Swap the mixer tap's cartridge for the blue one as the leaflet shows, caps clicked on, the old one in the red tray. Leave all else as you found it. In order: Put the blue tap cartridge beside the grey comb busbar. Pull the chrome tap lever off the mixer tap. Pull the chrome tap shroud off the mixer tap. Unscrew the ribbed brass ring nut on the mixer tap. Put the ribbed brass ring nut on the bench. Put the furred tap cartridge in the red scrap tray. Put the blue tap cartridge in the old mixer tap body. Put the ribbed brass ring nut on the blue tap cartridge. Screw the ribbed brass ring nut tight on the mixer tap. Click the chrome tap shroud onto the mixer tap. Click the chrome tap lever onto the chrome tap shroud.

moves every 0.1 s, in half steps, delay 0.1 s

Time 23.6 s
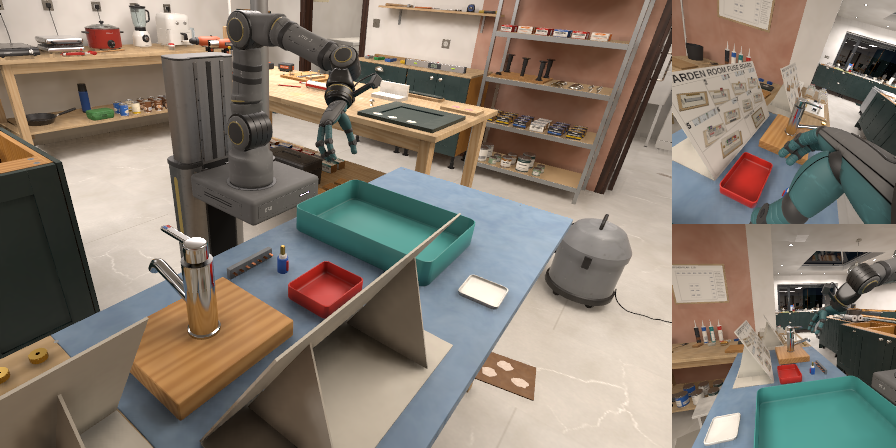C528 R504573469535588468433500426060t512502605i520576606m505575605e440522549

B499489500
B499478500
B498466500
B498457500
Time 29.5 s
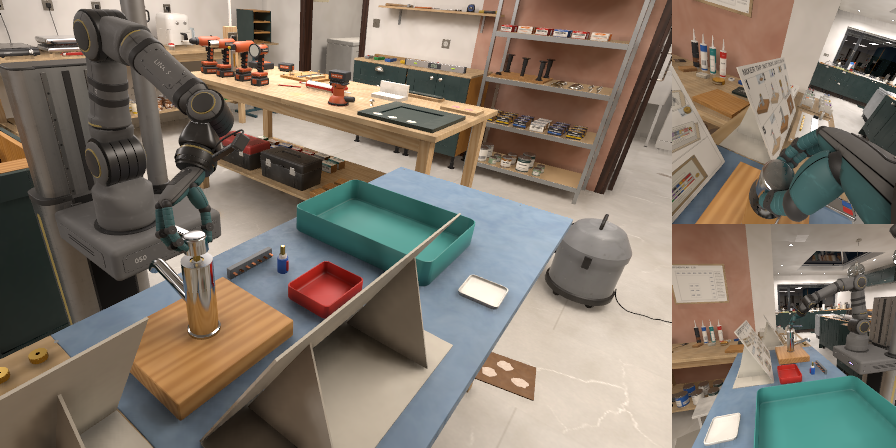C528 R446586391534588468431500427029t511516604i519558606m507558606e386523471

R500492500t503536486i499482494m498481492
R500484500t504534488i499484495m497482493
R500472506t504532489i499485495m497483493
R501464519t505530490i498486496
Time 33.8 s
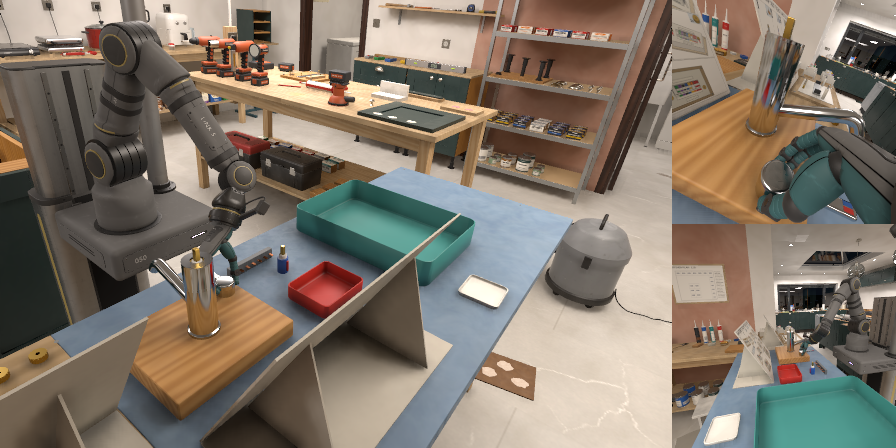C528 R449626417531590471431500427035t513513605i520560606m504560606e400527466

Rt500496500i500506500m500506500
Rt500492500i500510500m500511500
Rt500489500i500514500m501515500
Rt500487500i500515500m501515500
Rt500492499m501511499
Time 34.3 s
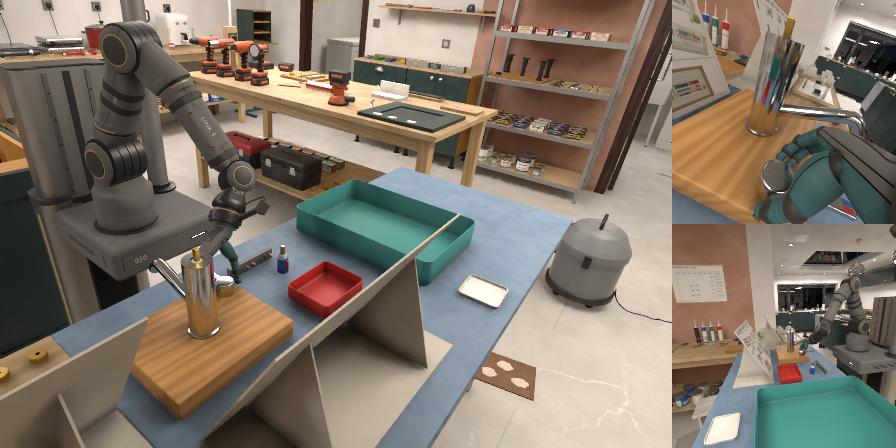C528 R449626417531590471431500427055t513504605i520572606m505573606e400527466

hold
Rt500499500
R501498498
R501496498
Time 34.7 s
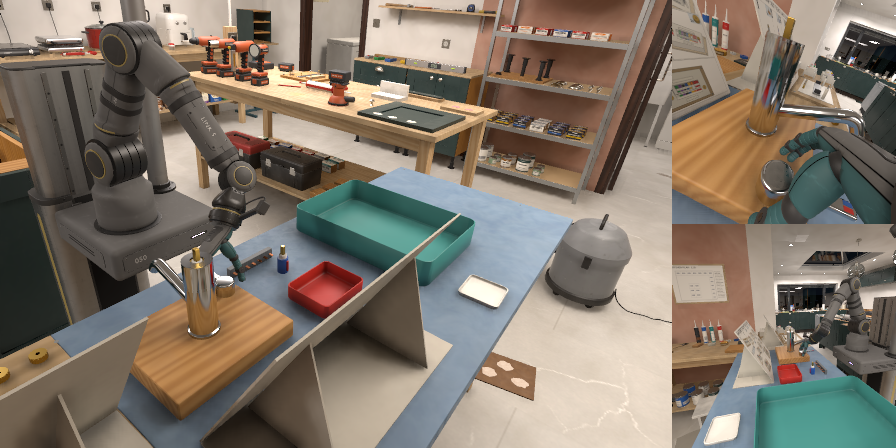C528 R449626417531590471431500427070t513498604i520580606m506581605e400527466

R501482498
R499464498
R499434498
R498406499498500499500
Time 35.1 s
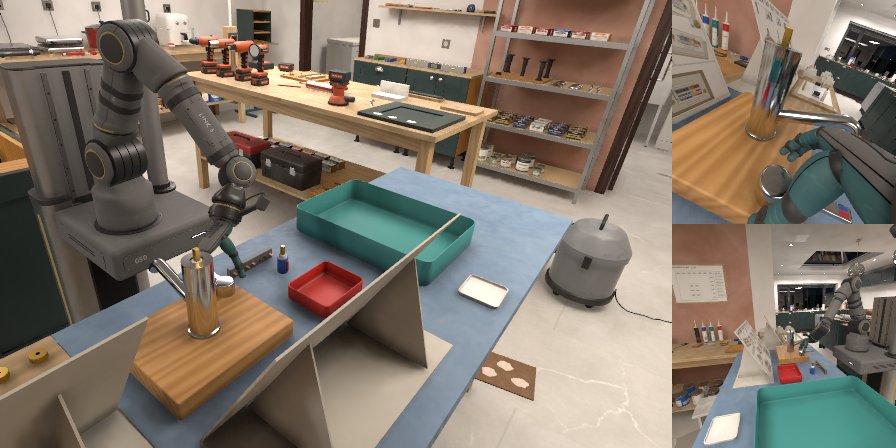C528 R449623416532590471432500427070t513498605i520580606m506581605e398527467

R500382500
R498370499498500499500
R498368493499500498500
R493374486497500497500
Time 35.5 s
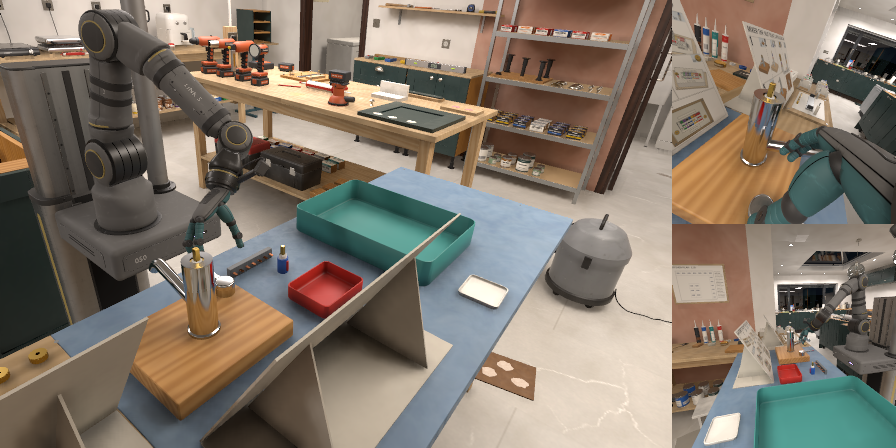C528 R449603416532590470432500427070t513498605i520580606m506581605e388523473

R488394468497500497500
R478414449
R470440426499500498500
R463460414499500498500
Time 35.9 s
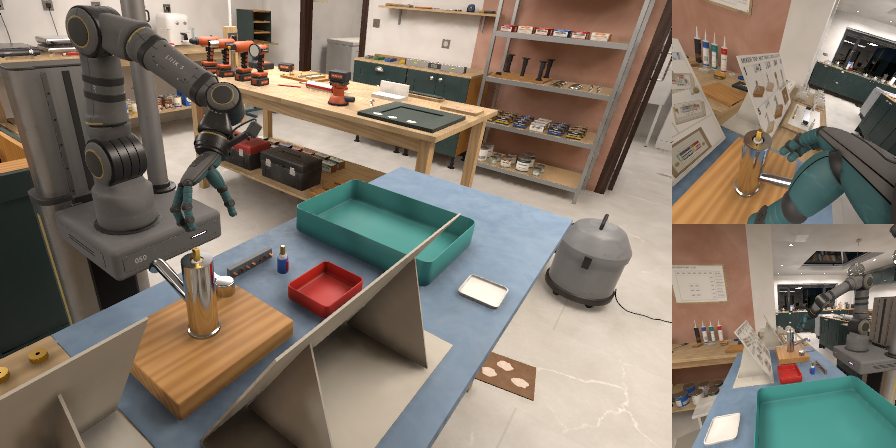C528 R446585409534589468432500427070t513498605i520580606m506581605e379522478

R464480416
R471492430
R481500454
hold
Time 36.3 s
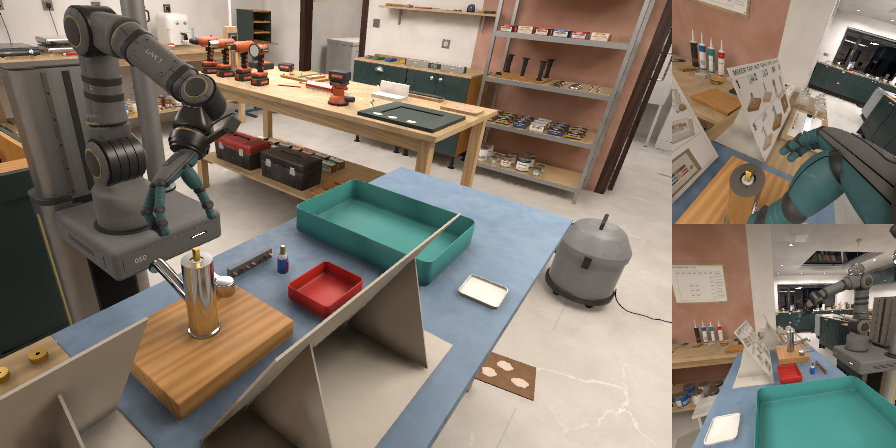C528 R441582397534588468432500427070t513498605i520580606m506581605e379522476

R498500491498500499500
R501500498
hold
hold
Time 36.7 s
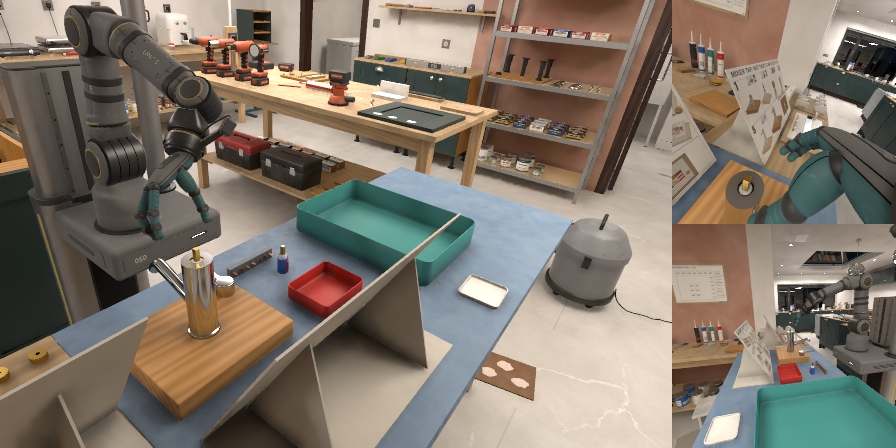C528 R440582396535588468432500427070t513498605i520580606m506581605e379522476

R505514495
R511528488
R520550480
R525562476
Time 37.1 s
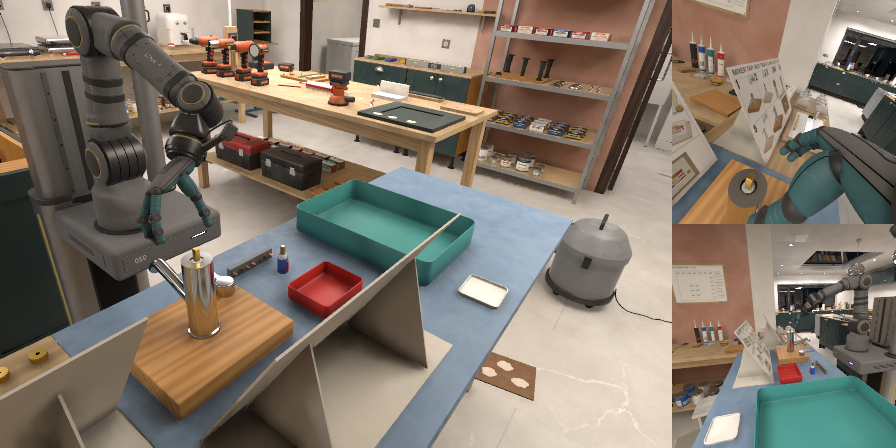C528 R442586395535588467432500427070t513498605i520580606m506581605e381522474

R525562476
R522554481500502500500
R514540485
R511528490
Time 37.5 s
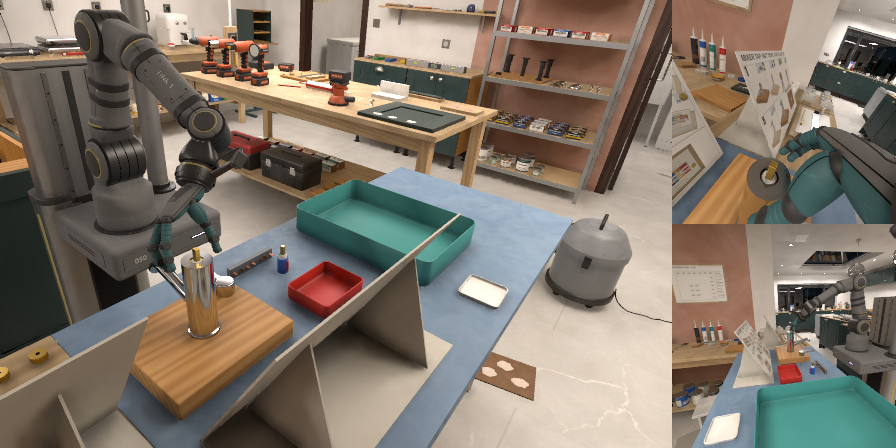C528 R445595392534588467431500427070t513498605i520580606m506581605e387523470

R506516493
hold
hold
hold
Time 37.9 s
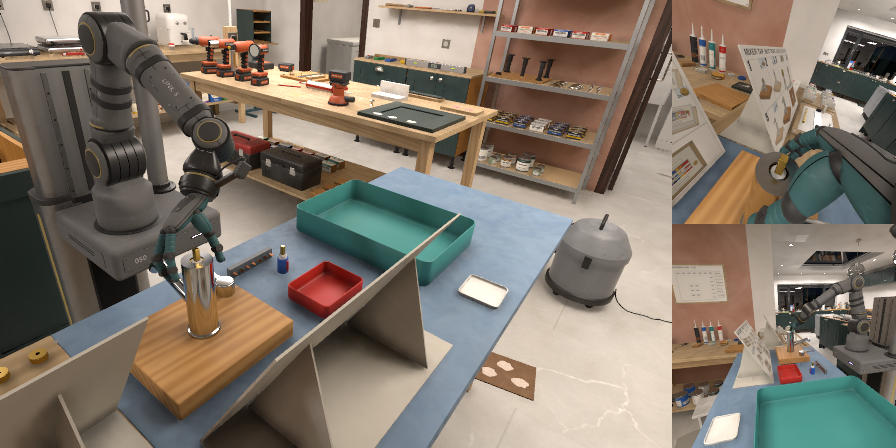C528 R446598391534588467431500428070t513498605i520580606m506581605e389524468

Rt500502500i500499500m500497501
Rt500508500i500493500m500491501
Rt500511500i500490500m500488500
Rt500511500i500490500m500489500
Rt500510500i500490500m500488500
Rt500510500i500490500m500488500
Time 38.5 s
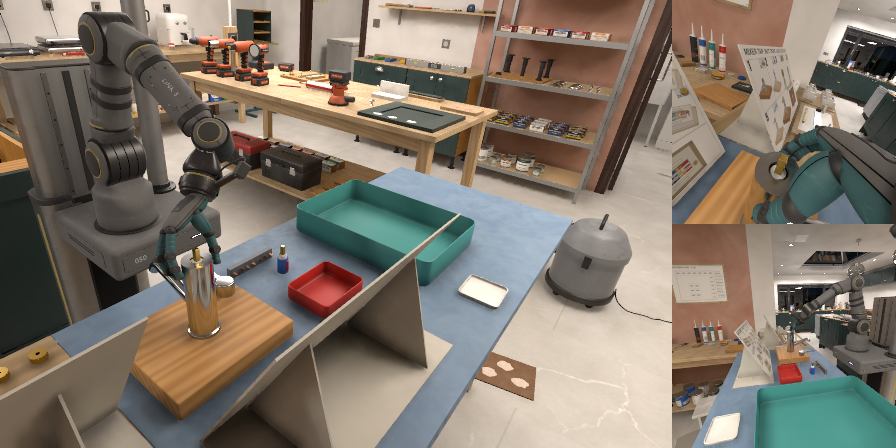C528 R446598391534588467431500428050t513507605i520571606m506570605e389524468

Rt500498500i500489500m500498500
Rt501511499i499496499m500494498
Rt502526495i499491498m499489496
Rt503537489i498486496m499484494
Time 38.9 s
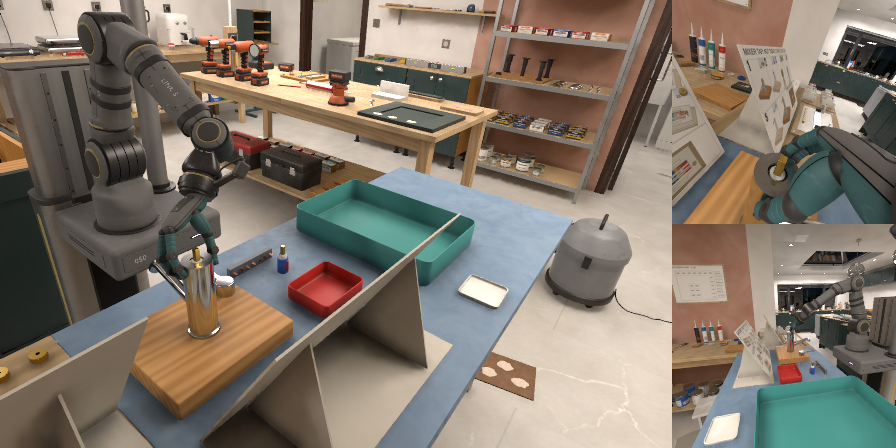C528 R446598391534588467431500428044t513509605i520565606m506566606e389524468

hold
R501492498t503536488i498481495m500480493
R499482498i498481496
R499466498
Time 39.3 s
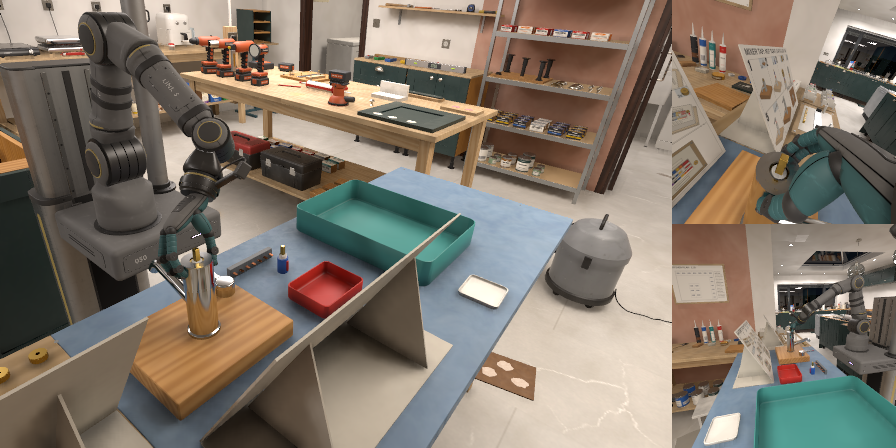C528 R447598391534588467431500427041t513512605i520566605m505566605e389524468

R498450499
R500430500
R502416501
R510414503
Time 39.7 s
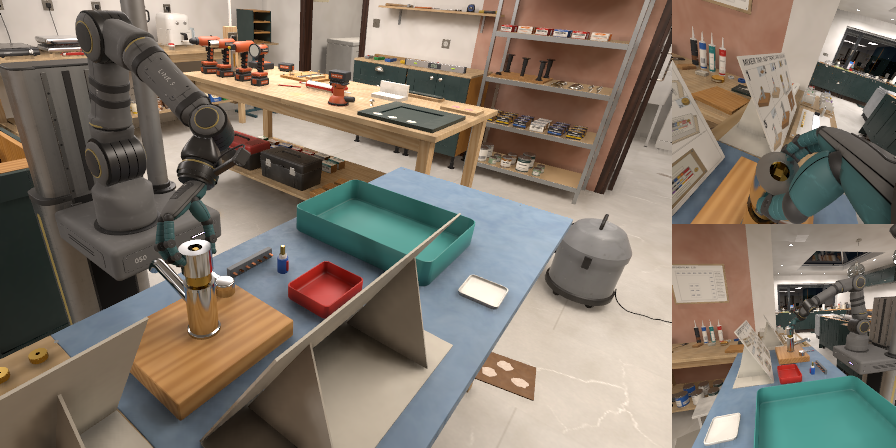C528 R446589391534588467431500428041t513512605i520566605m506566605e386523471

R521428506
R550448515502498501500
R578468525501496502500
R597492532501494502500
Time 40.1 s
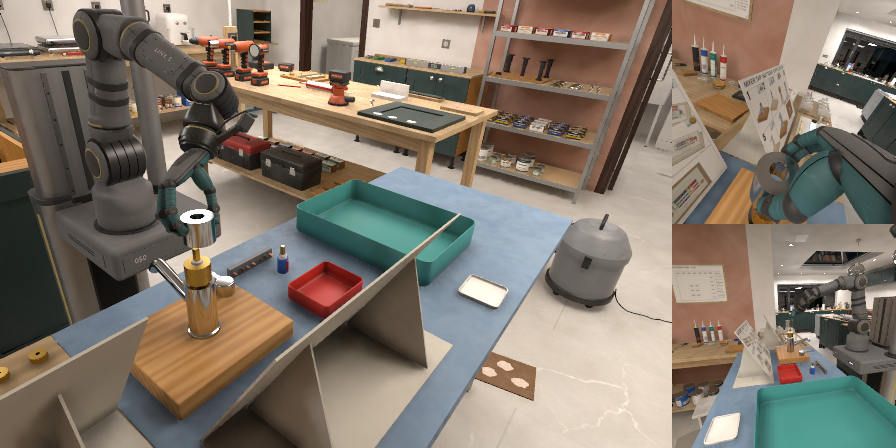C528 R451577393534588468431500427041t513512605i520566605m506566605e388523470

R601514533501492502500
R586544529501492502500
R565572521501492502500
R538600512502492501500
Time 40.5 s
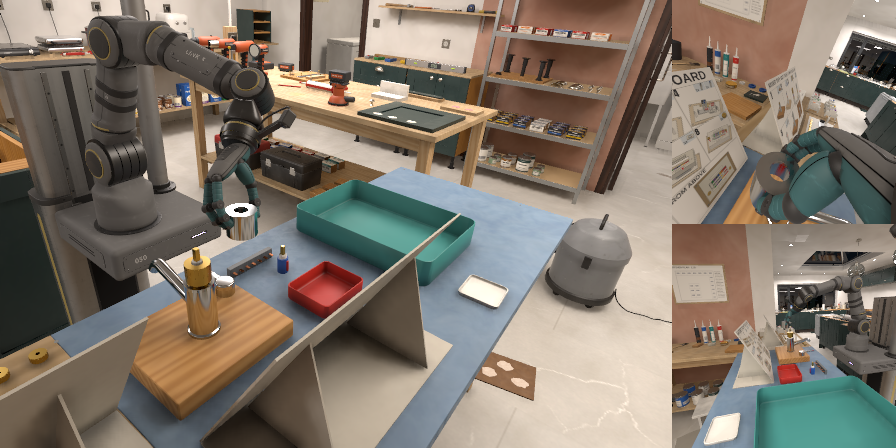C528 R467580398534589470434499425041t513512605i520566605m506566605e398526466

R519620505502492501500
R506632500502492501500
R502634499
R500624500502496501500
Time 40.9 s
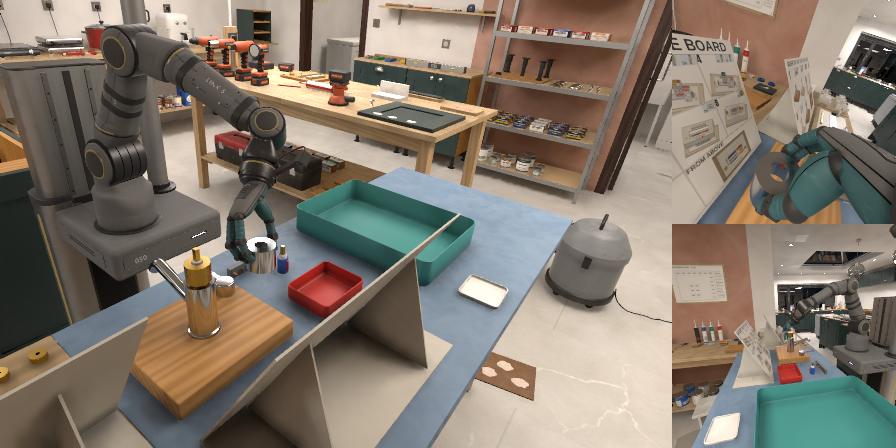C528 R471600399534590472438499422041t513512605i520566605m506566605e404530463

R500606500
R498582499
R498560499
R498534499
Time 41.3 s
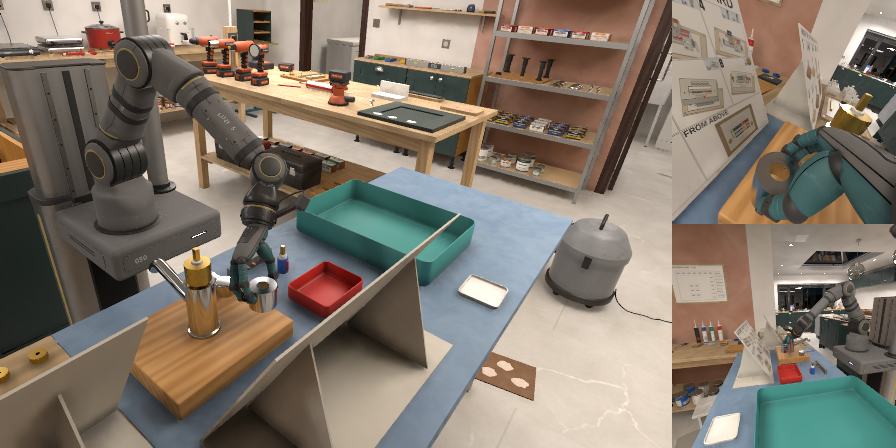C528 R471618399534590473439500421041t513512605i520566605m506566605e410533460

hold
hold
hold
hold
R501502498
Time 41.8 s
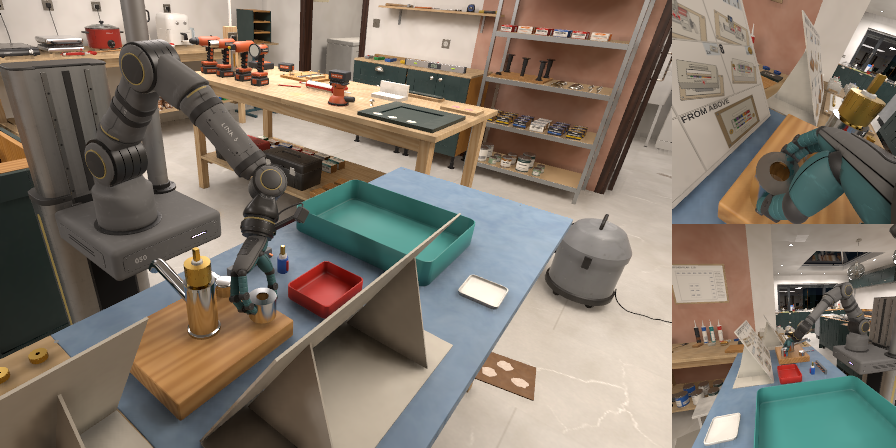C528 R471621399534590473439500421041t513512605i520566605m506566605e411534460

R501506498
R500510500
R500512500
R498510499
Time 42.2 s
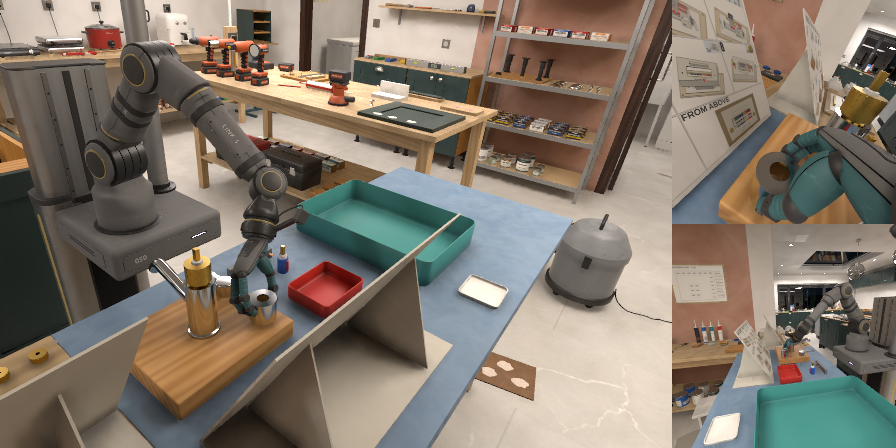C528 R471622399534590473439500421041t513512605i520566605m506566605e411534460

R499510498
R499510498
R500510500
R501500498
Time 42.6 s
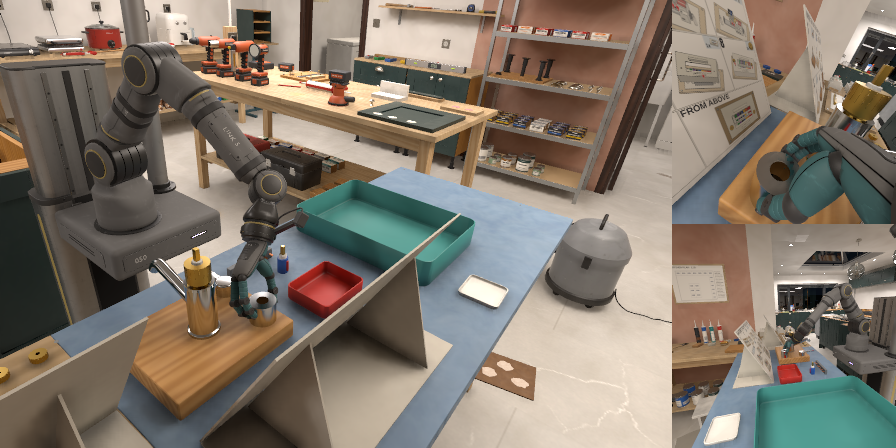C528 R471623399535590473439500421041t513512605i520566605m506566605e412535460

R501498498
hold
hold
hold
hold
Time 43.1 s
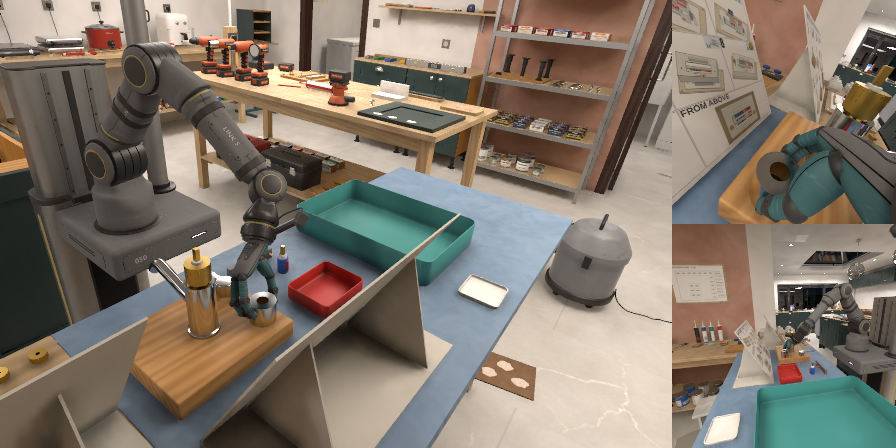C528 R471623399534590473439500421041t513511605i521566605m506566605e412535460

Rt502529492i499485497m499484495
Rt500512499i500494500m499494499
Rt500499500i500501500m500501500
Rt500499500
Rt500499500i499502500m501502500
Rt500499500i500502500m500502500
Rt500495500i500505500m500505500
Rt500490499i500510500m500510500
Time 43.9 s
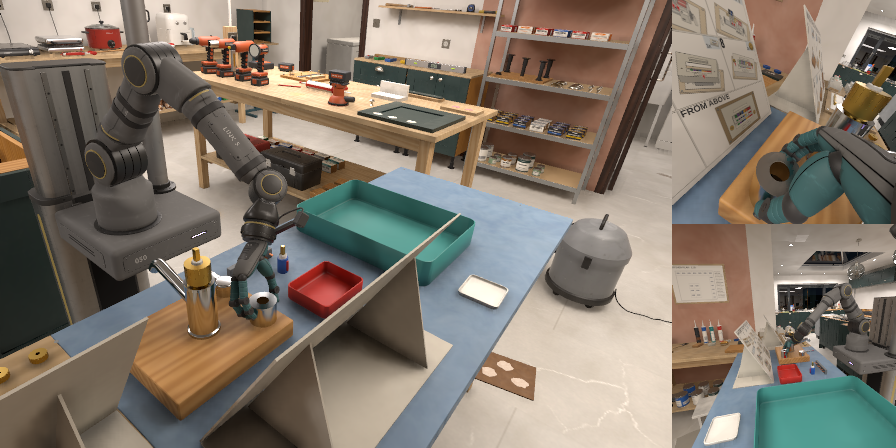C528 R471623399534590473439500421048t513508605i520569606m506570605e412535460

Ri500510500
Rt500495500i500505500m500505500
Rm499501500
R500498500
R500494500t500501500
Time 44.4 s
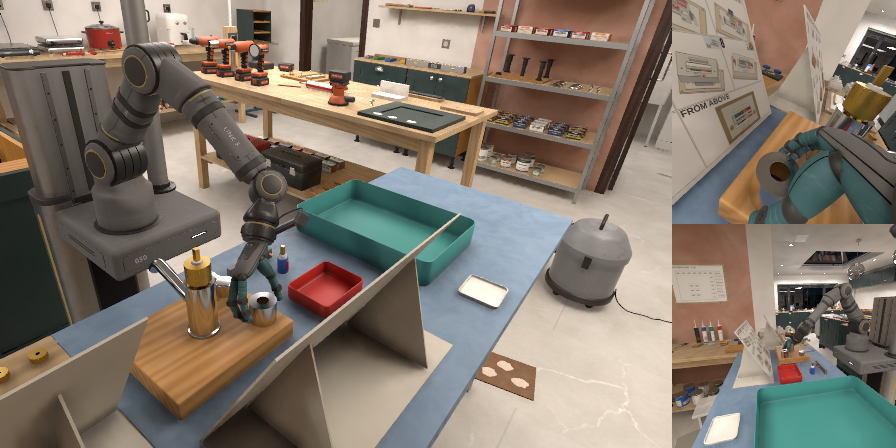C528 R471623399534590473439500421065t513500604i520577606m505578605e412535460

R500482500
R498466499
R499440498504504501500
R499416498507508504500
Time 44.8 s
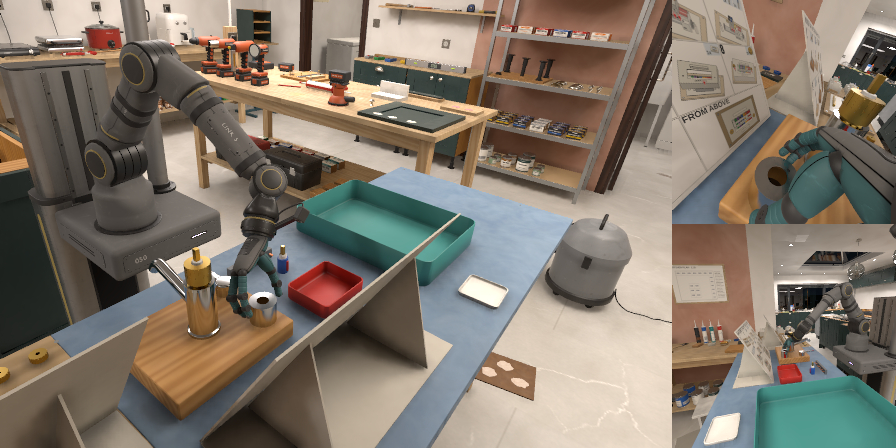C528 R471620399534590473439500421064t513501604i520577606m505578605e411534460

R501396496513520505500
R503390497521530508500
R501394496528540511500
R495400495531546514500
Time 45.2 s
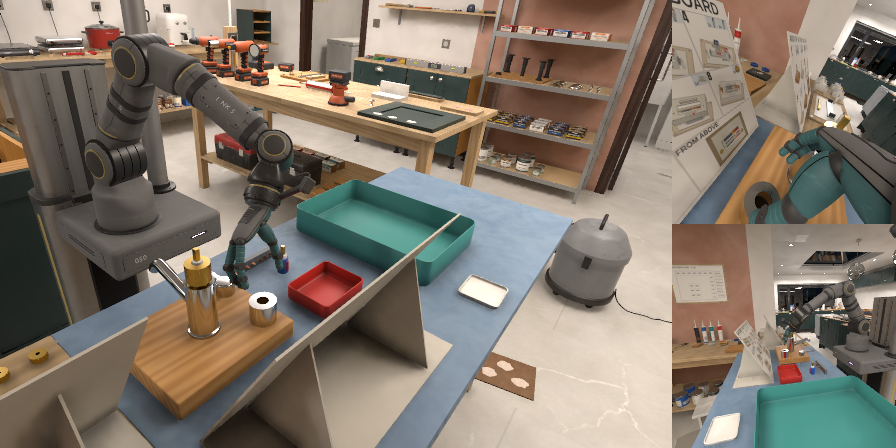C528 R471603399529593477429504429064t513501604i520577606m505578605e407532461

R484410492533550517500
R469418486533552517500
R450434477530552518500
R433450470526552519500
